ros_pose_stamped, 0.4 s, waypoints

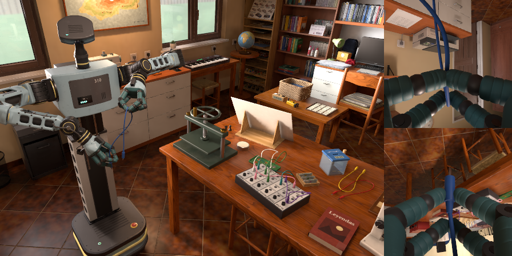R 484 -79 1053, 39 52 -76, -70 70 12, 5, tips 19 -9 131, 19 12 131, -19 5 130, -19 -5 130. L 551 -7 1287, 61 -61 -50, 71 71 0, 0, tips 19 4 109, 19 -7 109, -19 -6 129, -19 7 129. Base. Camera 1454 -416 1730, -69 55 -47, 62 79 0
right_pose: {position: {x: 0.4843, y: -0.0794, z: 1.0529}, orientation: {x: -0.343, y: 0.874, z: 0.181, w: 0.292}}
right_gripper: {position: 0.0047}
right_thumb: {thumb_x: 0.0186, thumb_y: -0.0086, thumb_z: 0.1310}
right_index: {index_x: 0.0186, index_y: 0.0123, index_z: 0.1306}
right_middle: {middle_x: -0.0186, middle_y: 0.0053, middle_z: 0.1300}
right_ring: {ring_x: -0.0186, ring_y: -0.0051, ring_z: 0.1300}
left_pose: {position: {x: 0.5510, y: -0.0071, z: 1.2874}, orientation: {x: 0.330, y: 0.800, z: -0.192, w: 0.462}}
left_gripper: {position: 0.0000}
left_thumb: {thumb_x: 0.0186, thumb_y: 0.0039, thumb_z: 0.1094}
left_index: {index_x: 0.0186, index_y: -0.0069, index_z: 0.1094}
left_middle: {middle_x: -0.0186, middle_y: -0.0063, middle_z: 0.1292}
left_ring: {ring_x: -0.0186, ring_y: 0.0069, ring_z: 0.1294}
base: {forward: 0.0000, left: 0.0000, turn_left: 0.000}

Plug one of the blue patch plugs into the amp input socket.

right_pose: {position: {x: 0.4841, y: -0.0797, z: 1.0530}, orientation: {x: -0.343, y: 0.874, z: 0.181, w: 0.292}}
right_gripper: {position: 0.0000}
right_thumb: {thumb_x: 0.0186, thumb_y: 0.0073, thumb_z: 0.1231}
right_index: {index_x: 0.0186, index_y: -0.0118, index_z: 0.1176}
right_middle: {middle_x: -0.0186, middle_y: -0.0152, middle_z: 0.1179}
right_ring: {ring_x: -0.0186, ring_y: 0.0152, ring_z: 0.1179}
left_pose: {position: {x: 0.5509, y: -0.0074, z: 1.2875}, orientation: {x: 0.330, y: 0.800, z: -0.192, w: 0.462}}
left_thumb: {thumb_x: 0.0186, thumb_y: -0.0098, thumb_z: 0.0973}
left_index: {index_x: 0.0186, index_y: 0.0138, index_z: 0.0874}
left_middle: {middle_x: -0.0186, middle_y: -0.0028, middle_z: 0.1277}
left_ring: {ring_x: -0.0186, ring_y: 0.0033, ring_z: 0.1280}
base: {forward: 0.0085, left: -0.0033, turn_left: 0.018}
